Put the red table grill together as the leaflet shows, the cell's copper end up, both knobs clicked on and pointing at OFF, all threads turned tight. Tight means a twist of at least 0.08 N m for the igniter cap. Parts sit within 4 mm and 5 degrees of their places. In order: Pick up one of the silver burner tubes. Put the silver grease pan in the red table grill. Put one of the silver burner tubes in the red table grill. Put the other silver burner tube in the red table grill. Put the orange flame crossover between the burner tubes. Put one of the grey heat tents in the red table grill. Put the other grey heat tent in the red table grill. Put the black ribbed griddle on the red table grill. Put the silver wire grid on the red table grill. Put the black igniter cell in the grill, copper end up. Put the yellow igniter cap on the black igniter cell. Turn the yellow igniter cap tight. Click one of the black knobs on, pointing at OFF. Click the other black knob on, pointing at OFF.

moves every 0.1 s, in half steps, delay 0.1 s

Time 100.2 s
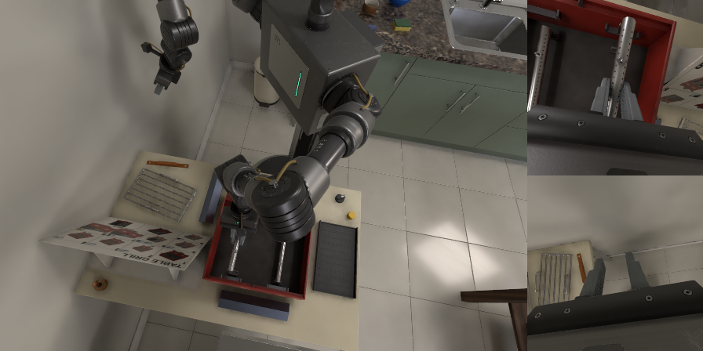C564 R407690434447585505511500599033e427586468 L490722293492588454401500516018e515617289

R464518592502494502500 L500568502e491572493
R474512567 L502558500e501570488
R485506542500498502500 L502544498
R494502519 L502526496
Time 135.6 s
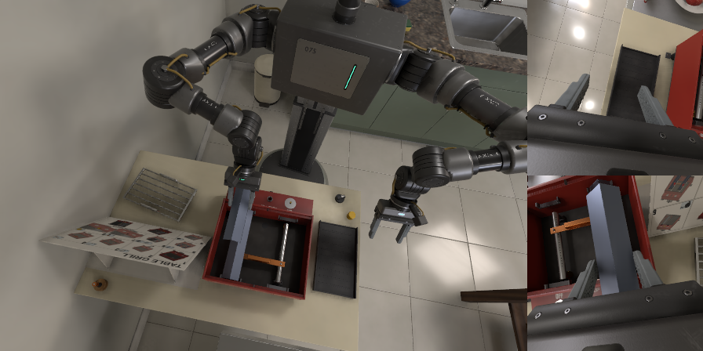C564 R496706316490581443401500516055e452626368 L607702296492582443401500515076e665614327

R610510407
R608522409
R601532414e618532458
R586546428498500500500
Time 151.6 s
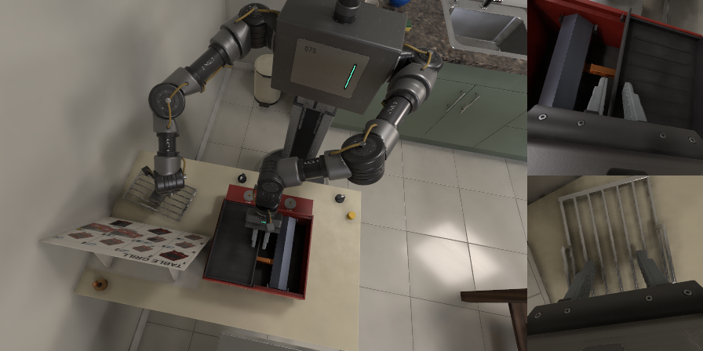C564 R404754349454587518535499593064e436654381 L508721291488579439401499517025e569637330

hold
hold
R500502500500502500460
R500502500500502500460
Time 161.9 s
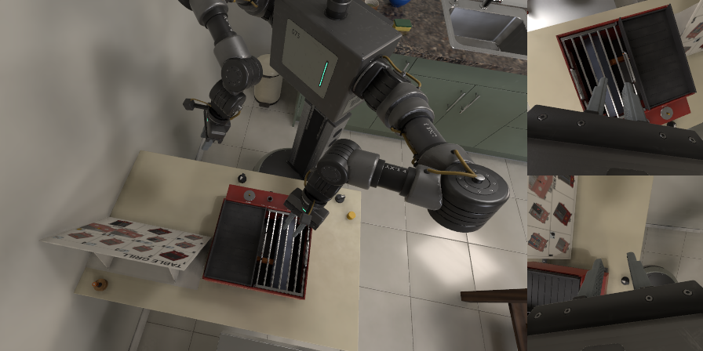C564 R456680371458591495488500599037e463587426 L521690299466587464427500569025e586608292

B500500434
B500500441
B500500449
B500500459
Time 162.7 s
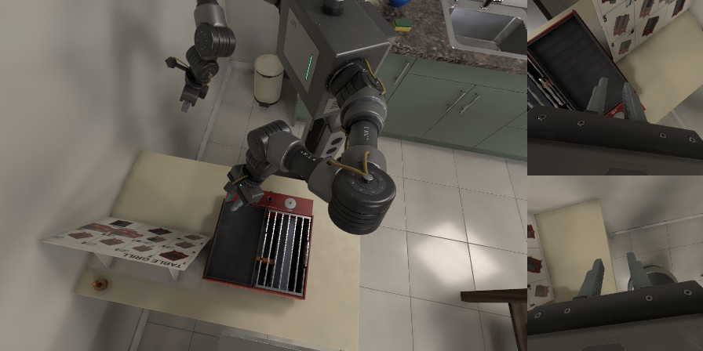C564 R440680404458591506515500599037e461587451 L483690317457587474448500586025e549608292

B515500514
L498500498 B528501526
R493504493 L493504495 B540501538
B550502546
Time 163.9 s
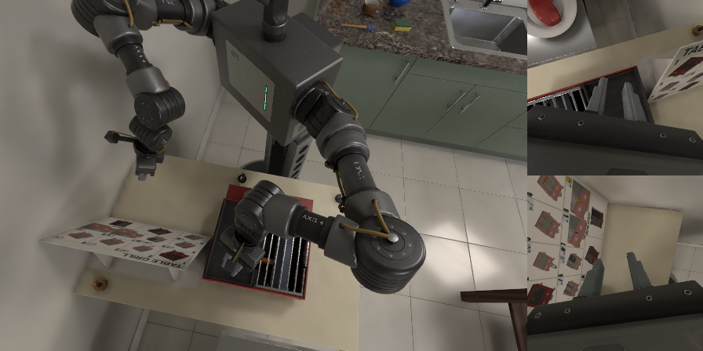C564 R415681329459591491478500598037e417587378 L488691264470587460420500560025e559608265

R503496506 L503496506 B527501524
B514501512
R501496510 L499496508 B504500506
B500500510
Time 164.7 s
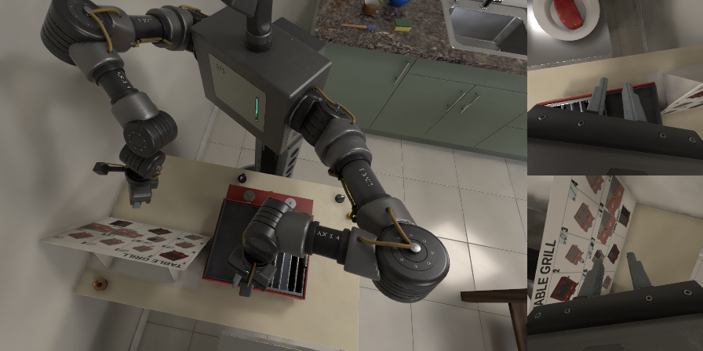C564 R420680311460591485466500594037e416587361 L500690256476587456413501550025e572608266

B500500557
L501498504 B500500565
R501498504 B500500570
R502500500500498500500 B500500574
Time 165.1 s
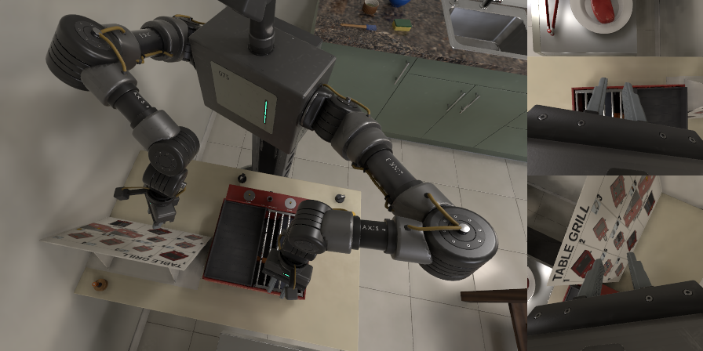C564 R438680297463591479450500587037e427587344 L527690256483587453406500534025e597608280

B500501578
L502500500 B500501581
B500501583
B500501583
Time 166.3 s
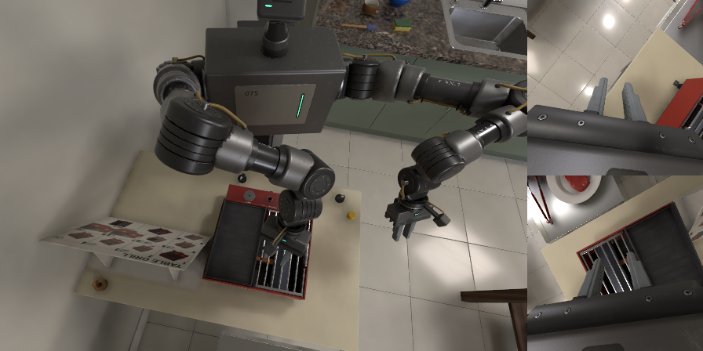C564 R522680276484591461407500537037e482587307 L617690298516587452405500469025e657608358

B499501533
R496500500 B500501523
B500501513
R496500498500502500500 L496500498
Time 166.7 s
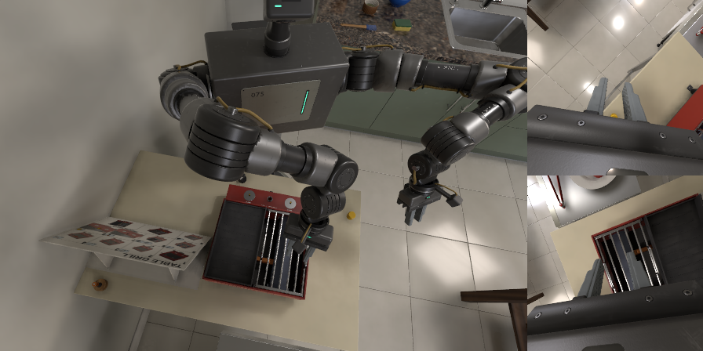C564 R534680277488591459404500529037e490587305 L627690308520587454408500461025e661608369

hold
hold
R498500502
hold
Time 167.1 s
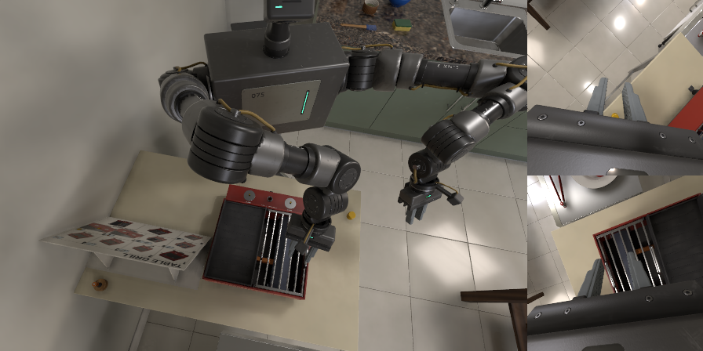C564 R534680277487591460404500529037e490587305 L626690308520587454408500461025e660607369

hold
hold
hold
R481504494504498500500 B500500500
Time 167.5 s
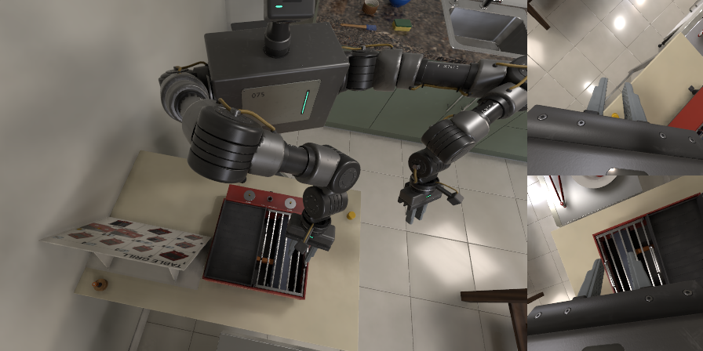C564 R534680277487591459404500529037e490587305 L626690308520587454408500461025e660607369

R461508487506494501500
R434514476510490499500
R413520467514486500500
R392524460520482500500
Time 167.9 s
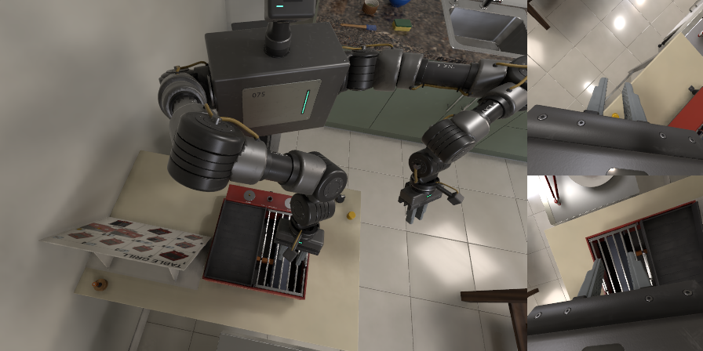C564 R523683273490593465403498523037e477588299 L627690308520587454408500461025e660608369

R380528457522480501500e370512462
R374528456522478501500e365516471
R374528456522478501500e369520480
R374528456522478501500e373532484
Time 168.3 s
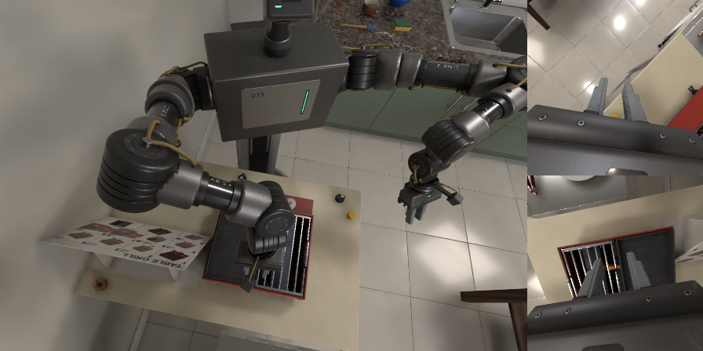C564 R499689265493597478400495508037e451591293 L626690308520587454408500461025e660608369

R373526454522480501500e379544487
R372528456522480501500
R370528458522480501500e402550498
R371530464520480500500e415546504
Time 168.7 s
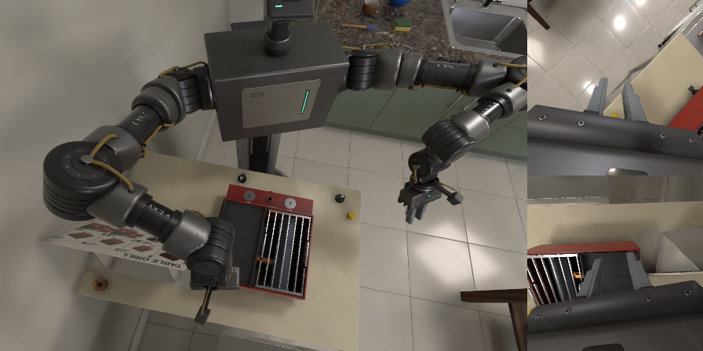C564 R474694256495600492400495493037e429600291 L626690308520587454408500461025e660607369

R371532470518482502500
R370536478516484502500
R371536484514486502500e438538510
R368540492512488501500e436542514
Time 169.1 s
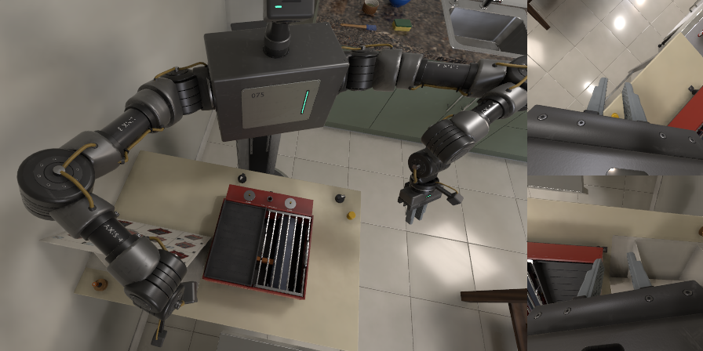C564 R448701252495600504402496482037e415607293 L626690308520587454408500461025e660607369

R367542498510490501500e439538517
R366544506508490501500e439536521
R370546510506492501500e439542523
R371548514506494501500
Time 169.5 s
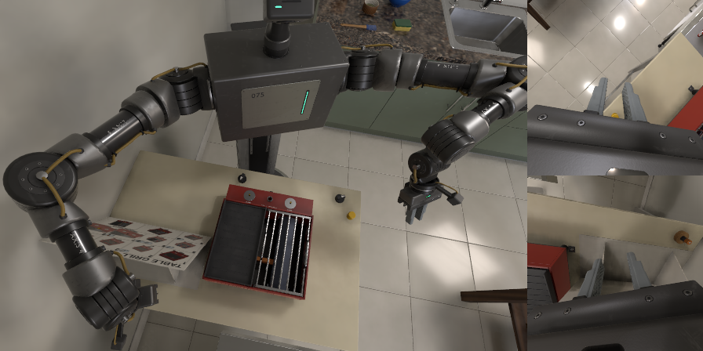C564 R422709252495599509403497475037e403615297 L626690308520587454408500461025e660608369

R371550518506494501500
R373548518506494501500e455546521
R373550520506494501500
R374552521506494501500e470554514
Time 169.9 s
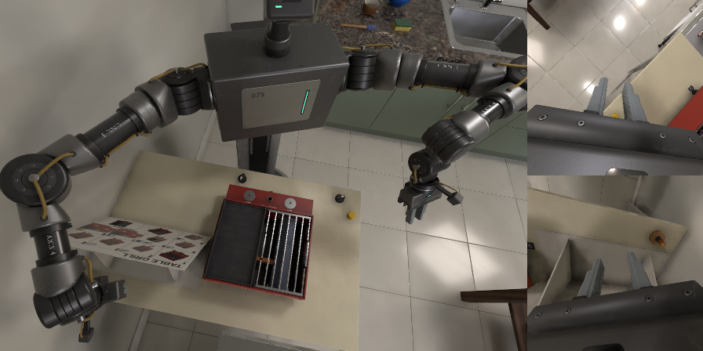C564 R397719256495599514404499471037e394624301 L626690308520587454408500461025e660607369

R378554521508492501500e485552504
R393548519508492501500e496556498
R411540515506494503500e505548493
R438528510504496502500e509536493
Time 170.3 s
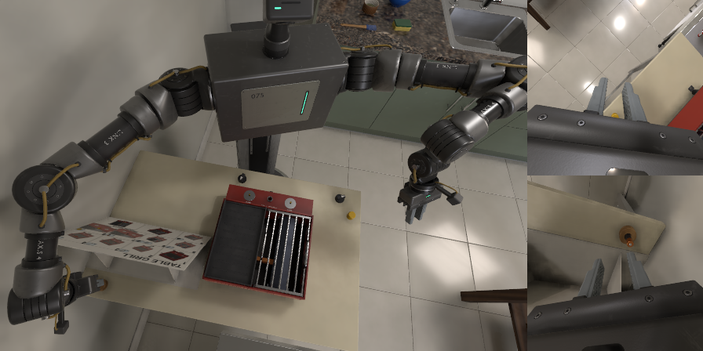C564 R375729260494598519406500467037e393635302 L626690308520587454408500461025e660608369

R459518507e508528497
R479512505e502520498
hold
hold
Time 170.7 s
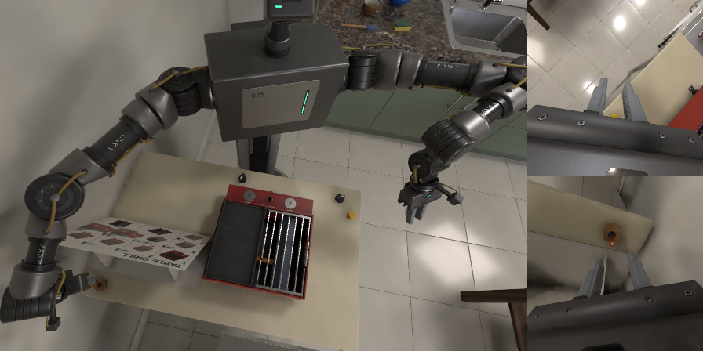C564 R369732261493598519406500466037e394639301 L626690308520587454408500461025e660607369

hold
R502516500
R502534498
R504548499
R502552498
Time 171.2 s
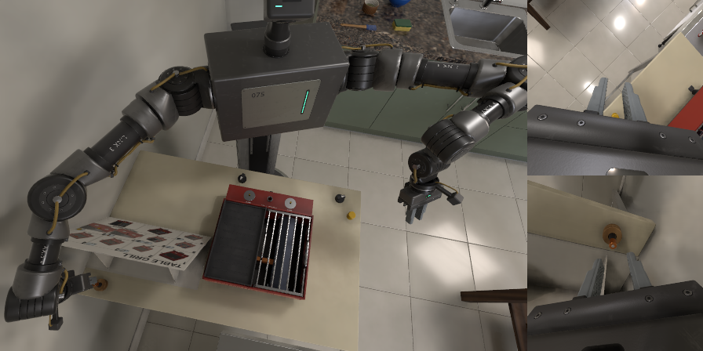C564 R370736261493598519406500466037e396643300 L626690308520587454408500461025e660607369

R502546498
R500534500e515538494
R500518500e508526497
Re502512498
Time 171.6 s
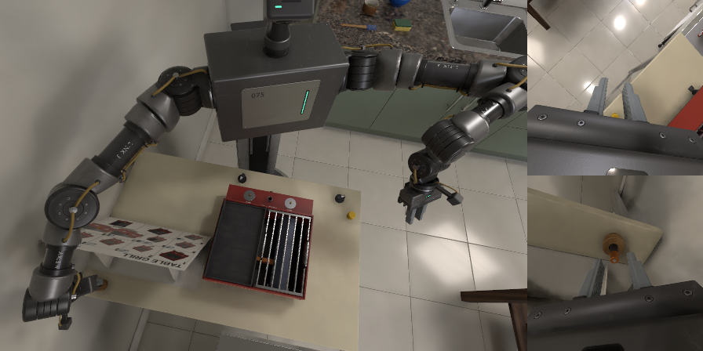C564 R370744261493598519406500466037e399650299 L626690308520587454408500461025e660607369

hold
R500498500500498500463
hold
R500500500500500500500
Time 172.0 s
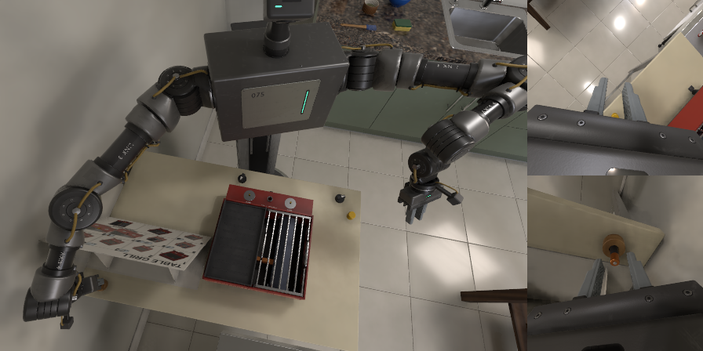C564 R370744261492598519406500465023e399650299 L626690308520587454408500461025e660607369

hold
hold
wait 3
R500484500
R500468500
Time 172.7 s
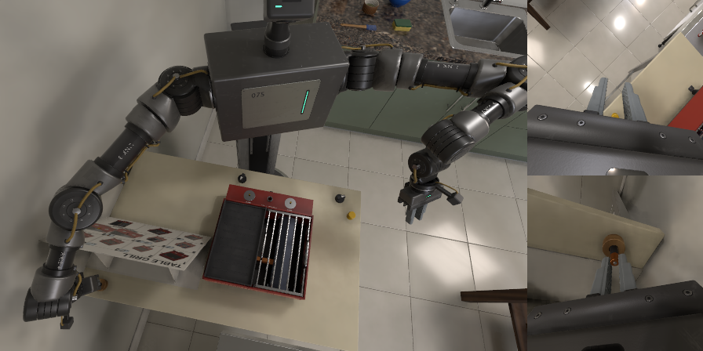C564 R370744261492598519406500465012e398649299 L626690308520587454408500461025e660607369

R500456500
R504454500
R520454498
R543454495
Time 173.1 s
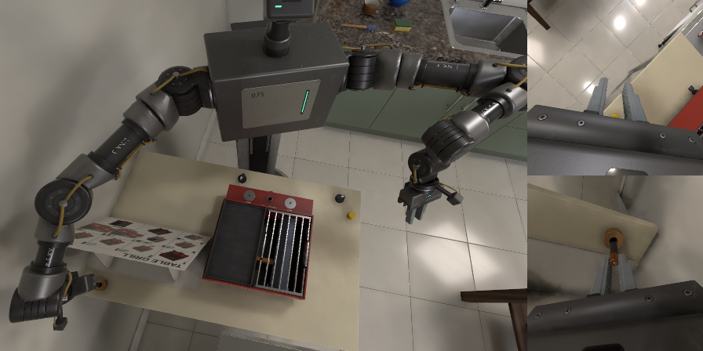C564 R372735260493598519406500465012e395642300 L626690308520587454408500461025e660607369

R572458491
R599460484
R621460481
R629458482e533456478
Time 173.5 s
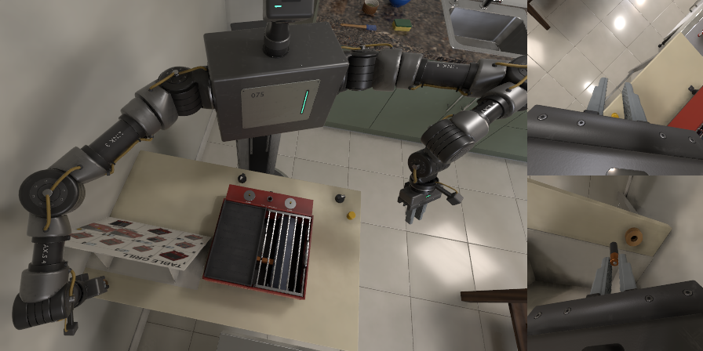C564 R389727257492598519406499465012e395635300 L626690308520587454408500461025e660607369

R631456482e546448471
R631454482500498498500e556448469
R633454484e560458469
R631454486500496498500e570456468
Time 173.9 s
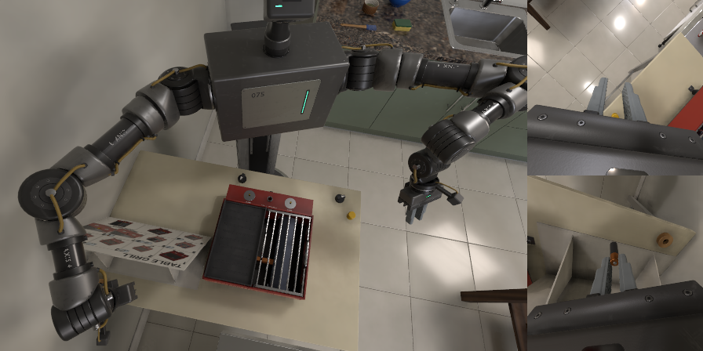C564 R415718254492598519407500465012e405626294 L626690308520587454408500461025e660608369

R631450486500494500500
R628448490502492500500e584454472
R629446496502490500500e581456478
R628446506500490500500e581450484
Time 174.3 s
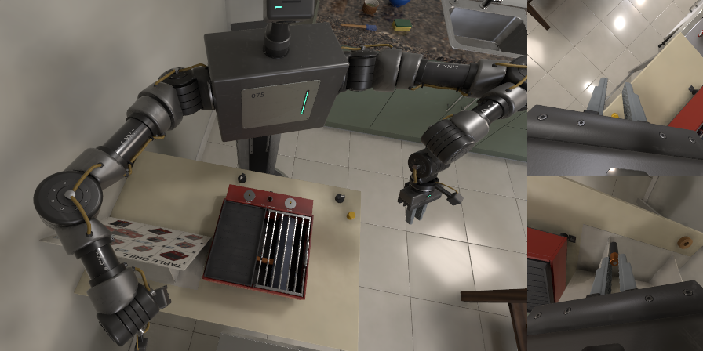C564 R441708251491598519408500460012e421617289 L626690308520587454408500461025e660607369

R628454528500490498500e567452492
R621462549500490498500e553458498
R612470570500490498500e538464503
R604478589500490500500e532466504
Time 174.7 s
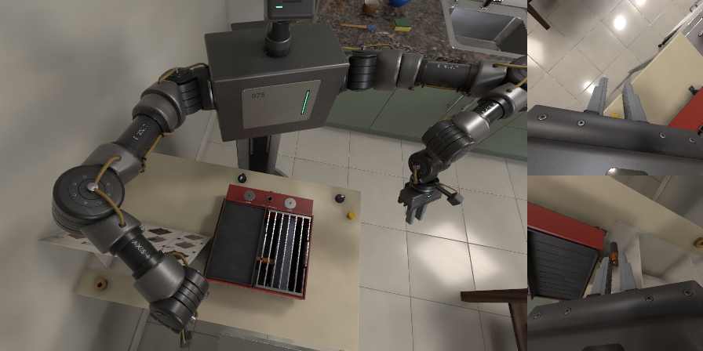C564 R465700260490598518411500454012e432608288 L627690308520587454408500461025e660608369

R590488606502492500500e524476503
R580496615502494498500e520482502
R572500620502496498500e518496498
R567504623500494498500e527500495
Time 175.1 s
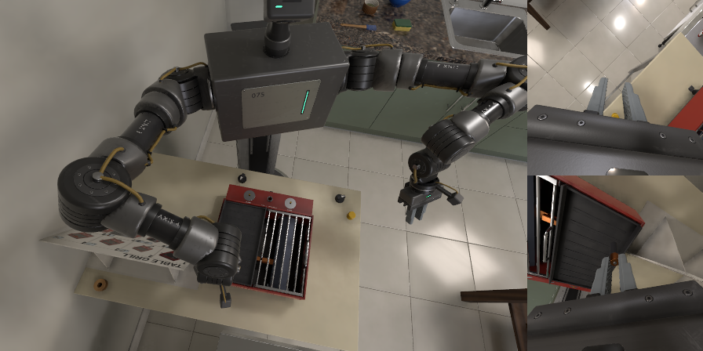C564 R482699281489598517414499449012e437604288 L626690308520587454408500461025e660607369

R565506627e541506493
R563506627502494500500e555504493
R565506625e573504495
R565506627502494498500
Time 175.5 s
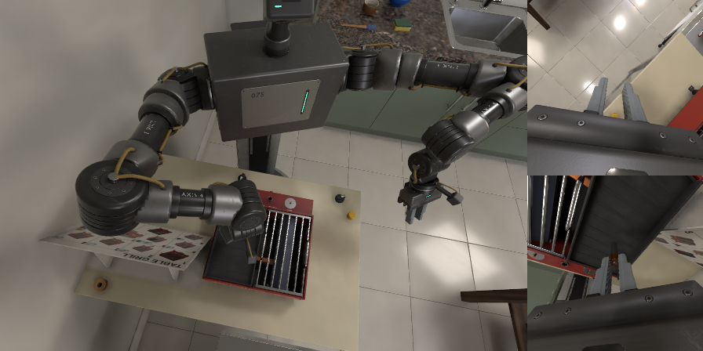C564 R494700306488598517416499446012e448604287 L626690308520587454408500461025e660608369

R565506625
R565510623502494498500
R563524609
R560540588502496500500
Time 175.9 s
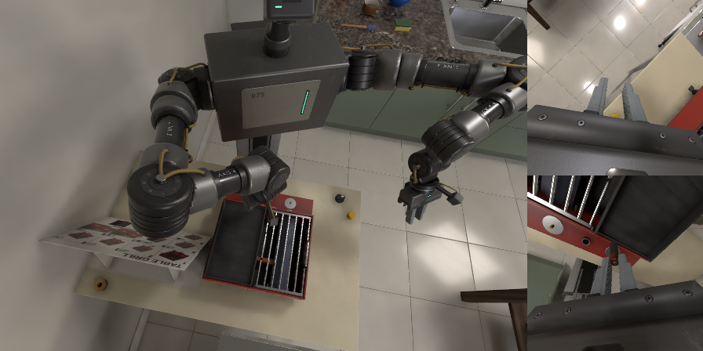C564 R507702329488598517418500443012e468607288 L626690308520587454408500461025e660607369

R553556559
R544564532
R531558512
R518542502
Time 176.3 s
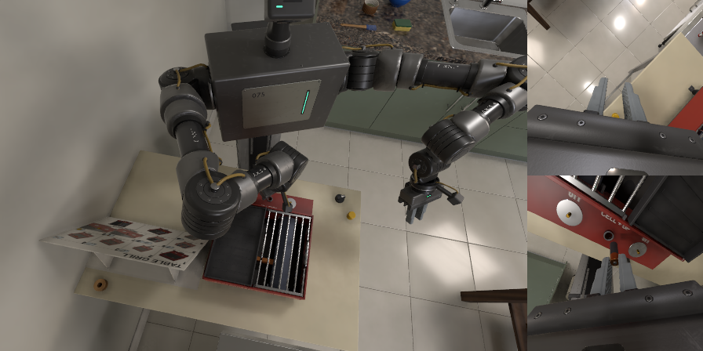C564 R516714337487598518418500443012e484618289 L627690308520587454408500461025e660608369

R506522499
hold
hold
hold
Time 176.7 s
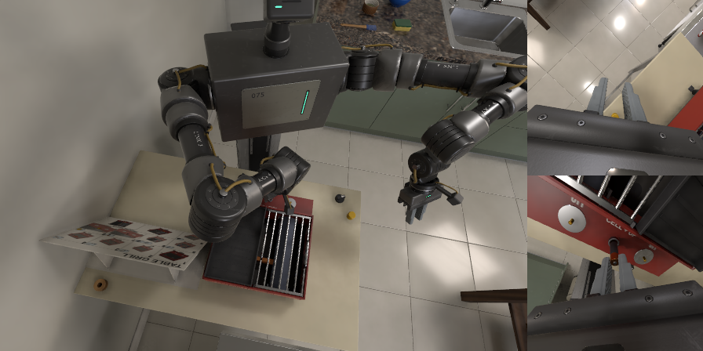C564 R517717337488598517418500443012e485621289 L626690308520587454408500461025e660608369

hold
R500502500e504494502
R498506502498498500500
R498510502
R498512502
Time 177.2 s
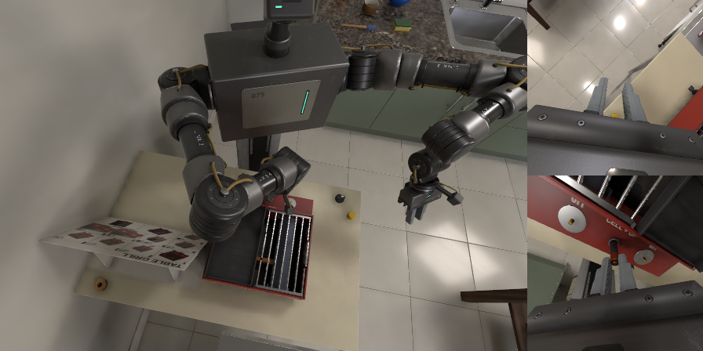C564 R517717337488598517419500442012e486621290 L626690308520587454408500461025e660607369

R500512500
R500512500
R500512500
R500512500
